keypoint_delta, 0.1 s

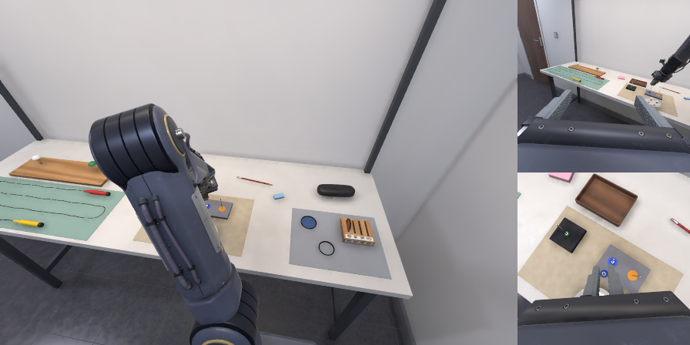R -215 596 549, -23 88 42, 88 0 47, 13. L -411 405 -52, -33 13 94, 94 1 33, 110. Camera 1509, 0 66 75, 100 0 0

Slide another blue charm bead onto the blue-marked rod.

R499504521515499514509499503 L500500500500500501499500501
